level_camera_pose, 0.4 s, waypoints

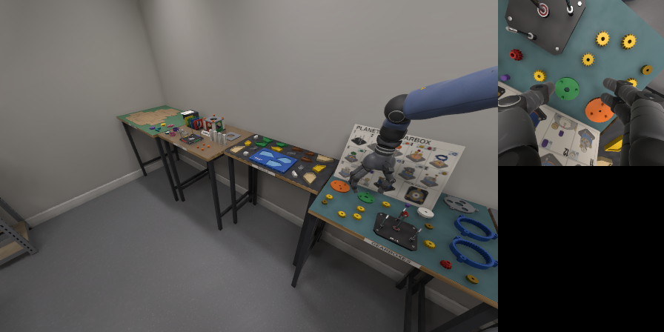R 519 520 596, 0 100 -2, -98 1 17, 84, tips 0 -58 177, 15 49 178, -15 48 178. Base. Camera 614, 0 56 83, 100 0 0
R630630399500600498402501517084t500500500i500500500m500500500 B500500500

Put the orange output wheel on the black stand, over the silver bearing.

R621636419500600499414500550074t500508499i500493499m500493499 B500501501
